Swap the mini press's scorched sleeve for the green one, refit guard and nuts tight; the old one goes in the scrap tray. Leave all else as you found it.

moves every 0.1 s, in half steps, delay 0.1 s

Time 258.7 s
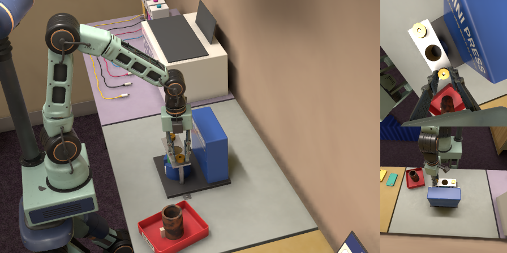C537 R477784590501600501599499485031e405665580

R500504500498612500500
R500504500498612500500e502502514
R500504500500606500500
R500504500500566500500
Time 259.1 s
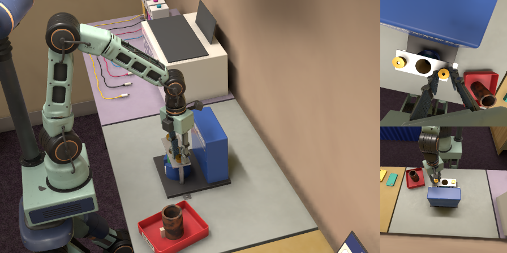C537 R477784590501600500548500412031e405665582

hold
hold
hold
R500504500500500500510
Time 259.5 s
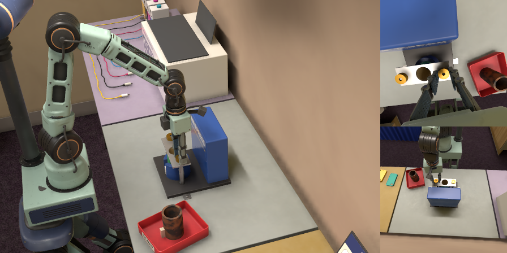C537 R477784590501600500539500408031e405665582

hold
hold
hold
R500500500500476500500
